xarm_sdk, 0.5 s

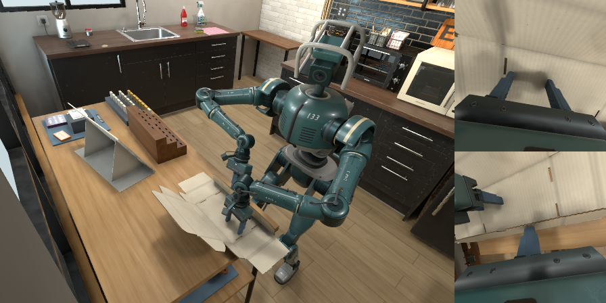R 387 -56 66, 38 21 -90, 2 -98 -21, 0. L 485 70 16, 10 0 -99, 0 -100 0, 66. Base. Camera 970 540 875, -53 -60 -60, -78 62 7
right.set_servo_cartesian([386.9, -55.7, 65.6, -166.7, -22.0, -3.8])
right.set_gripper_position(0)
left.set_servo_cartesian([484.7, 70.4, 15.7, -179.9, -5.9, -0.3])
left.set_gripper_position(507)
base.move(0.0, 0.0, 0.0)

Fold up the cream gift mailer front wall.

right.set_servo_cartesian([333.0, -54.4, 50.1, -179.0, -27.5, 0.5])
left.set_servo_cartesian([482.3, 72.2, 7.5, -179.1, -5.3, -0.7])
left.set_gripper_position(508)
base.move(0.1, 0.0, 0.0)
